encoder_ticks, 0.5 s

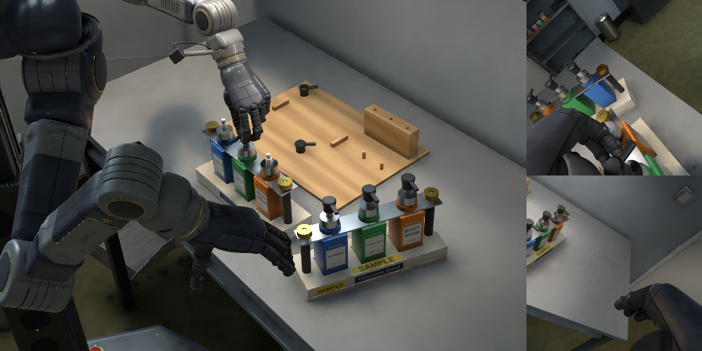R joints 106 57 -40 99 81 -108 -35, 271 -521 384, 0 0 -100, 98 20 0, 96, tips 15 -12 123, 21 106 124, 4 106 125, -13 107 122, -28 104 102. L joints 57 54 -104 111 62 -56 -18, 364 53 187, 0 0 -100, -30 95 0, 13, tips 18 -34 124, 23 -63 125, 5 -62 124, -10 -40 61, -21 -40 55. Torso joints 704. Base. Camera 212 -1287 1160, 10 77 -63, 98 -19 -7
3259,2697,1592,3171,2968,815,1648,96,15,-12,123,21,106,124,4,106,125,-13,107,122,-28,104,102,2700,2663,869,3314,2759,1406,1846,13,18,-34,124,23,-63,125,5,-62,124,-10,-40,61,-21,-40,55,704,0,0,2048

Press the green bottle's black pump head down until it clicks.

3259,2697,1592,3171,2968,815,1648,96,15,-12,123,21,106,124,4,106,125,-13,107,122,-28,104,102,2689,2673,874,3302,2793,1404,1804,0,16,-59,113,22,-50,121,6,-52,120,-10,-42,57,-21,-41,52,704,0,0,2048
